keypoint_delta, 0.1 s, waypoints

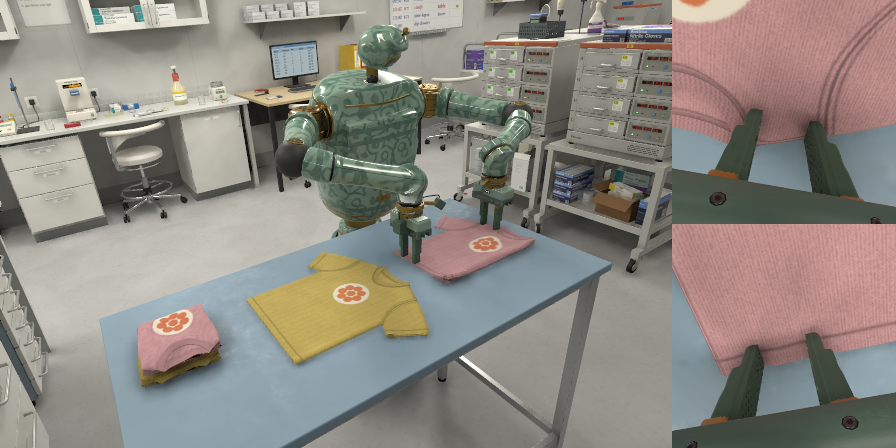R 155 592 1018, 0 100 0, 52 0 -85, 37. L 415 592 1178, 0 100 0, -52 0 85, 37. Base. Camera 606, -3 43 90, 100 7 0

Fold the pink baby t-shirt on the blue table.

R500502497505500494495500510 L502504498505500490495500510 B500501500
